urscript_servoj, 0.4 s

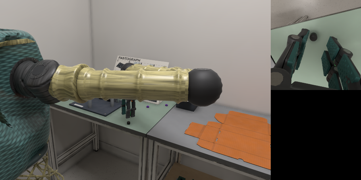R joints 126 82 48 140 -93 -81 -87, 458 -355 68, 1 1 -100, 59 81 2, 36. Torso joints 564. Base. Camera -447 -785 563, 86 37 -34, 41 -91 3
servoj([2.1920, 1.4304, 0.8296, 2.4492, -1.6181, -1.4151, -1.5246])
rq_move(172)
set_torso([0.564])
set_base([0.000, 0.000, 0.0000])

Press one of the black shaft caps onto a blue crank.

servoj([2.1709, 1.4301, 0.8061, 2.4475, -1.6552, -1.3966, -1.5178])
set_base([0.000, 0.000, -0.0009])
